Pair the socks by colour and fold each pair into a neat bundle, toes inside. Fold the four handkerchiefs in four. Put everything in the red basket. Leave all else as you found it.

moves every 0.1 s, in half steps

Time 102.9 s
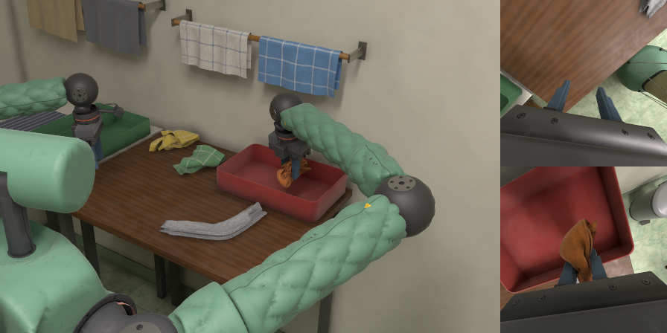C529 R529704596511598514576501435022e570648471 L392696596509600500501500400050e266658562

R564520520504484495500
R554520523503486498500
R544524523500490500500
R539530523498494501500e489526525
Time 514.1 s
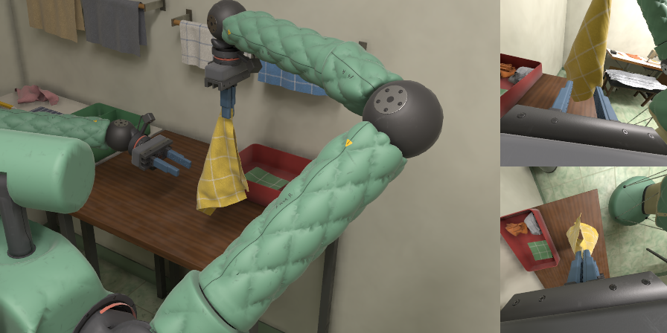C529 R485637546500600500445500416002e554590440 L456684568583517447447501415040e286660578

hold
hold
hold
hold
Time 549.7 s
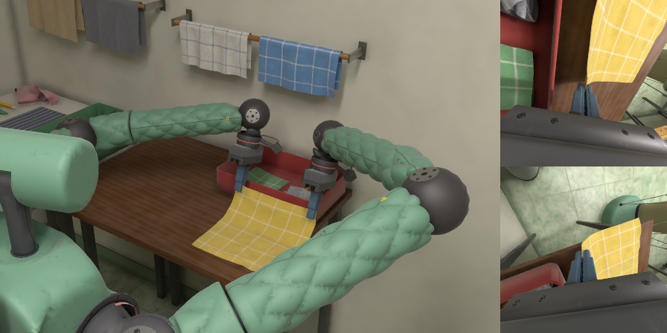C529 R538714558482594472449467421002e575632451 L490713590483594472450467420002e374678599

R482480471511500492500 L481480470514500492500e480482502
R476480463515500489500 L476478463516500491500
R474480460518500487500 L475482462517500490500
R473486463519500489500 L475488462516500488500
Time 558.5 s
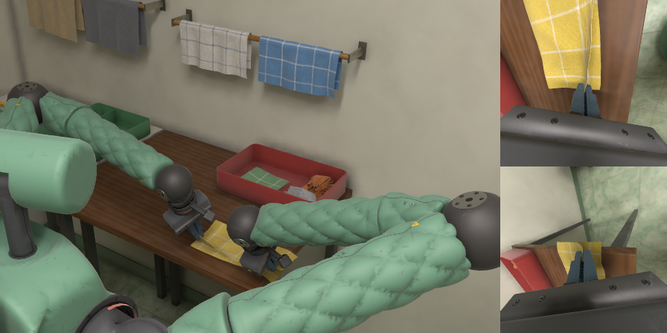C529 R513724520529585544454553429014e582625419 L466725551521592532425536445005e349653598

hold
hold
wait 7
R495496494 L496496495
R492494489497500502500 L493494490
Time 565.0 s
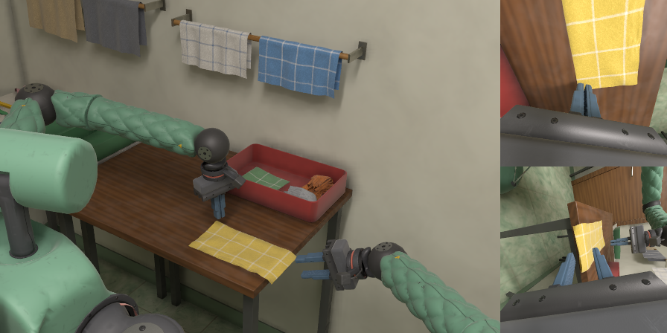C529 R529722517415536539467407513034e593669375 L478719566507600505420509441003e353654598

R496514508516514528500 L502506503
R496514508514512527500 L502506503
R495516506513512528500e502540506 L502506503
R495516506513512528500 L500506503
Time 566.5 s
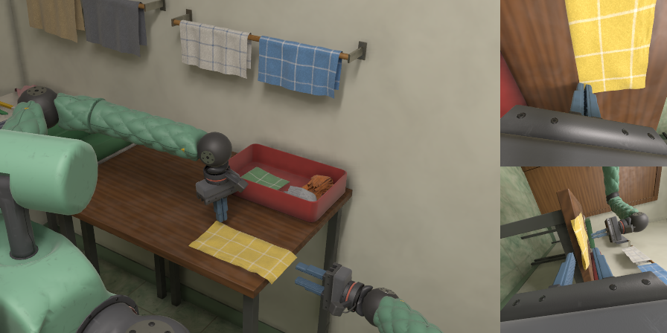C529 R528728520416501555499400500034e592684373 L480723567507600505420509441003e354656599

L499506498
L499508498e513504501
L497508500
L497508500
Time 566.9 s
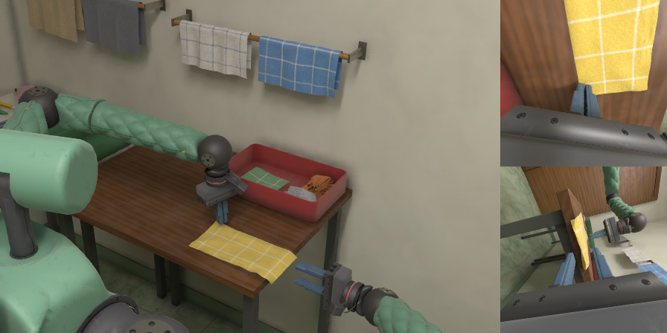C529 R528728520416501555499400500034e592684373 L480724567507600505420509441003e355656599

L497510500
R497496500 L497510500
L497508500
L497508500
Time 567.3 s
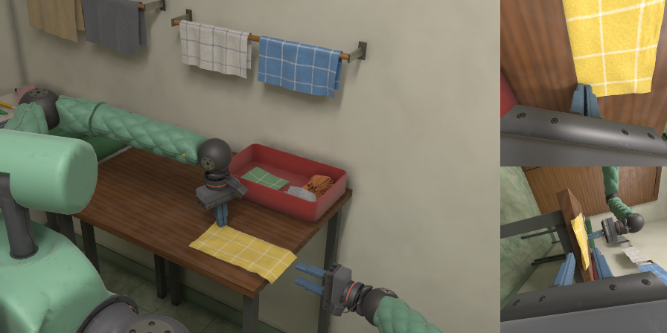C529 R528728520416501555499400500034e592684373 L480727567507600505420509441003e355658599

L499508498
L499506498
L497504500
L497498500
hold
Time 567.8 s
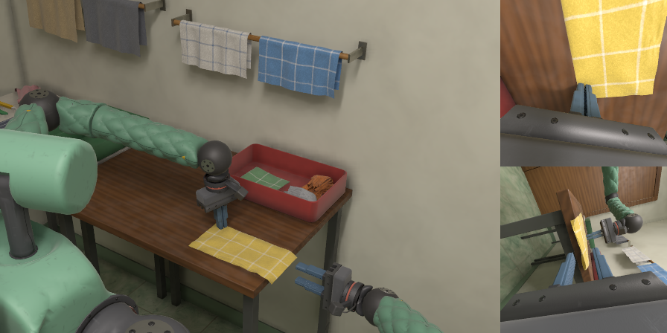C529 R528728520416501555499400500034e592684373 L480728567507600505420509441002e355658599

hold
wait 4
R496496501
R494496502
R491498504
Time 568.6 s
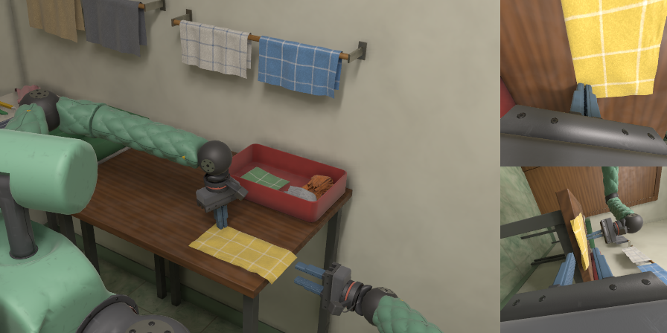C529 R527728520416501555499400500034e592684373 L480728567507600505420509441003e355658599

R489498505
R486496505
R486496505
R489496505
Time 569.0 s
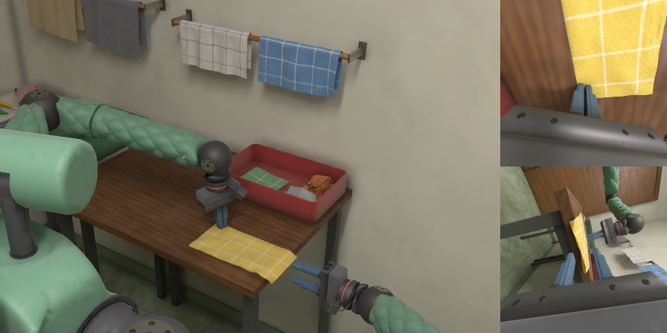C529 R525728522416501555499400500034e593684374 L480728567507600505420509441002e355658599

R489498505
R489498505
R488496504
R488496504
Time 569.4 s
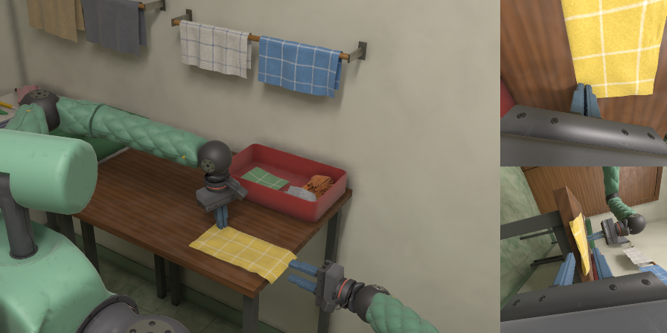C529 R524728523416501555499400500034e593685376 L480728567507600505420509441003e355658599

R489496505
R489498505
R489498505
R486498505
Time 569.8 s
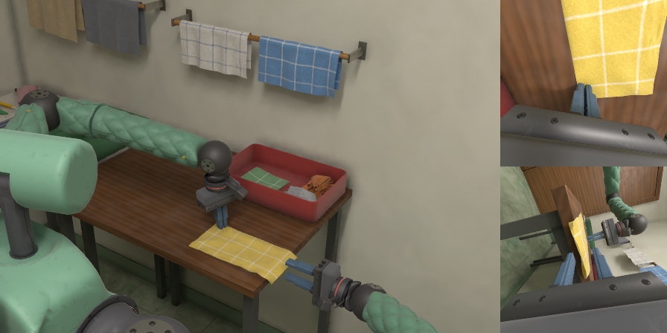C529 R522728524416501555499400500034e593685377 L480728567507600505420509441003e355658599

R486496505
R489496505
R489498505
R489498505
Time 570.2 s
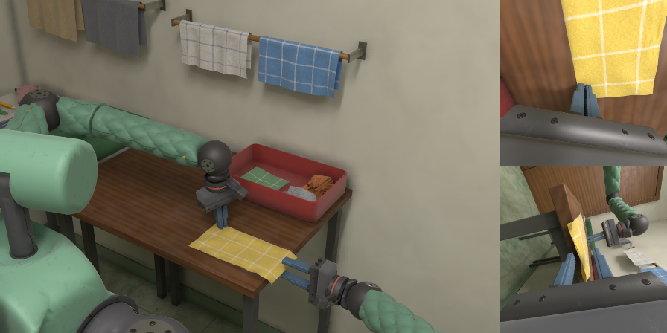C529 R520728525416501555499400500034e593686379 L480728567507600505420509441003e355658599

R489498505
R489496505
R488498504
R491498504
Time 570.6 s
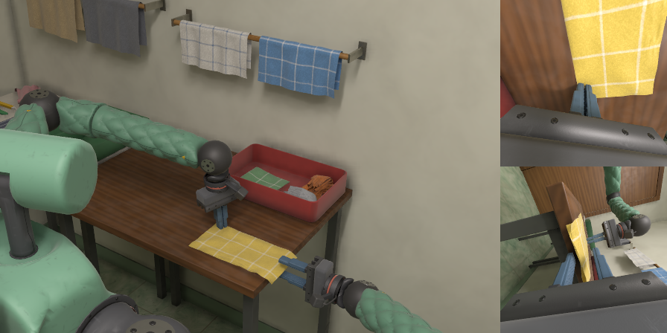C529 R518729526416501555499400500034e594686381 L480728567507600505420509441003e355658599

R494498502
R496496501
hold
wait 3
R496496501
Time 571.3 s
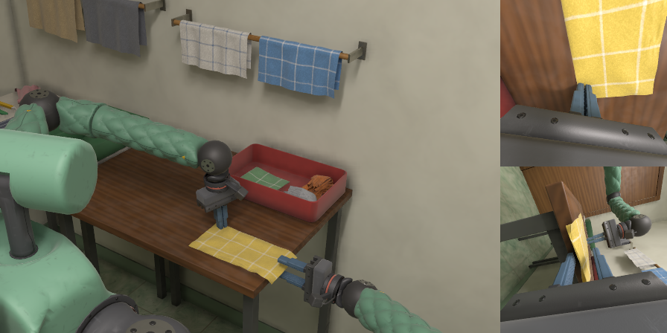C529 R517728527416501555499400500034e594686381 L480728567507600505420509441003e355658599

hold
R496496501
R496496501
R494494502
hold
R497498500
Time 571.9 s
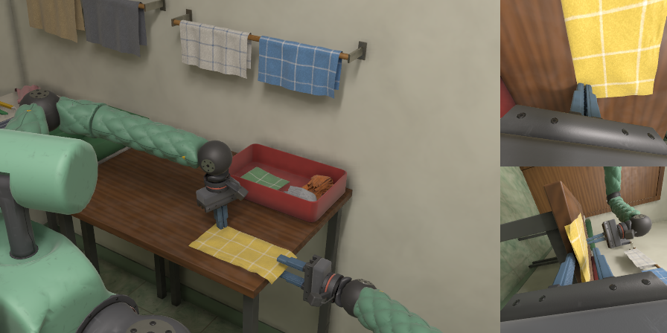C529 R517728527416501555499400500034e594686381 L480728567507600505420509441003e355658599

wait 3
R497496500
hold
R497496500500500500493
hold
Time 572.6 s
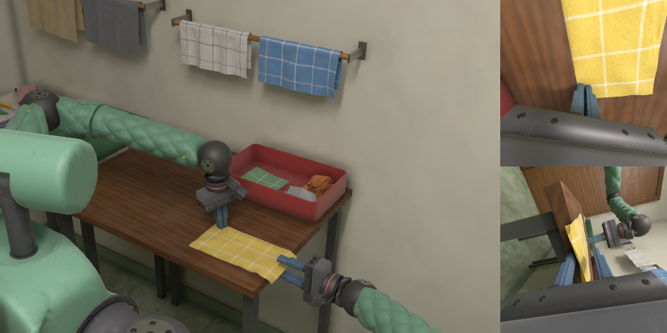C529 R517728527416501555499400500034e594686381 L480728567507600505420509441003e355658599

hold
R498496501500500500493
hold
R497498500500500500493
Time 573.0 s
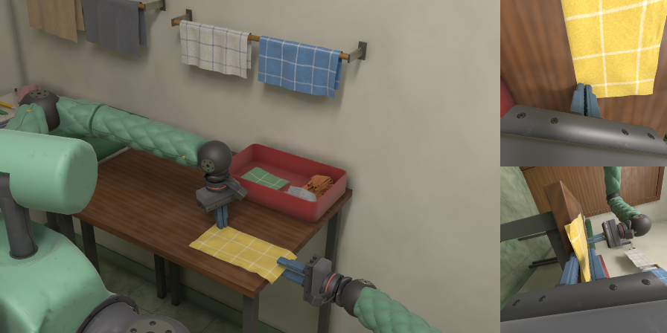C529 R517728527416501555499400500020e594686382 L480728567507600505420509441002e355658599

hold
R497498500500500500495
R497496500
R497496500500500500497
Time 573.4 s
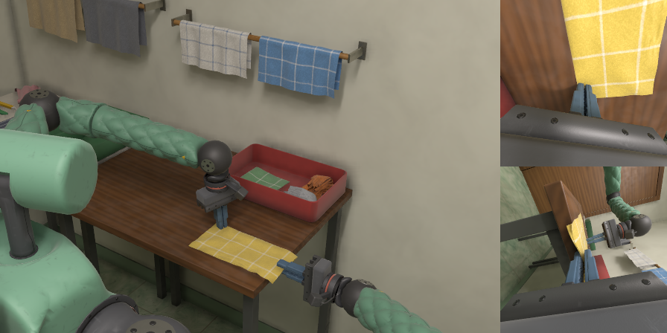C529 R517728527416501555499400500006e594686381 L480728567507600505420509441002e355658599

hold
hold
hold
R497496500502500499497
hold
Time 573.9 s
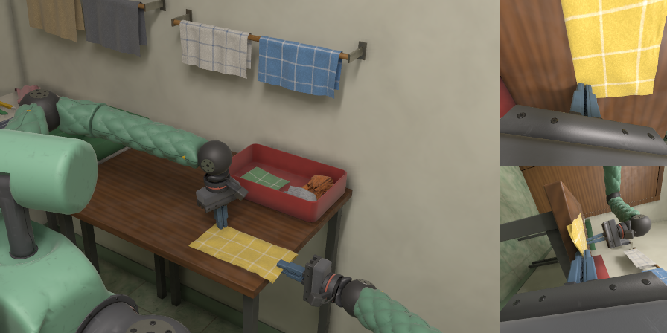C529 R517728527416501555499400500002e594686381 L480728567507600505420509441003e355658599

hold
R497498500500500500504
hold
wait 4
R499492498499500498500 L497482500
